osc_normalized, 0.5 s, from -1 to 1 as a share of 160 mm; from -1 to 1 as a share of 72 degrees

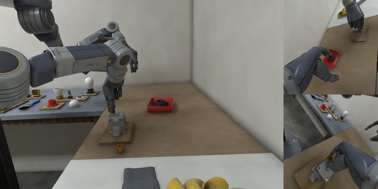R 359 211 97, -1 0 -100, -66 75 0, 10, tips 15 29 124, 15 64 126, 6 44 73, -10 40 65, -21 39 59. L 321 500 206, 0 0 -100, -88 48 0, 74, tips 15 -2 124, 24 -92 126, 6 -91 126, -10 -40 66, -21 -39 59. Base. Camera 692 -389 326, -31 91 -26, 95 30 -6

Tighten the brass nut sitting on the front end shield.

[-0.006, 0.000, -0.006, -0.005, -0.001, -0.450, 1.00, 0.003, 0.052, -0.018, 0.008, -0.046, -0.023, 0.000, 0.001, -0.027, 0.003, -0.002, -0.027, 0.006, 0.007, -0.019, 0.000, 0.000, 0.000, 0.000, 0.000, 0.000, -0.54, 0.000, 0.000, 0.000, 0.000, 0.000, 0.000, 0.000, 0.000, 0.000, 0.000, 0.000, 0.000, 0.000, 0.000, 0.000, 0.000, 0.000, 0.000]
